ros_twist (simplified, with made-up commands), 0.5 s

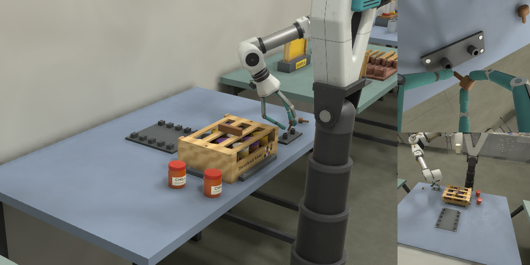R 316 -367 69, -39 -39 -83, -59 -59 55, 27, tips 0 -25 199, 14 8 200, -16 10 201. Base. Camera -561 1389 800, 55 -75 -37, -80 -60 3

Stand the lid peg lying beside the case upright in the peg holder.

twist: {linear: {x: 0.015, y: 0.010, z: -0.030}, angular: {x: 0.00, y: -0.09, z: 0.14}}
gripper: {position: 0.012}
thumb: {thumb_x: 0.000, thumb_y: 0.000, thumb_z: 0.000}
index: {index_x: 0.000, index_y: 0.000, index_z: 0.000}
middle: {middle_x: 0.000, middle_y: 0.000, middle_z: 0.000}
cmd_vel: {linear: {x: 0.000, y: 0.000}, angular: {z: 0.000}}
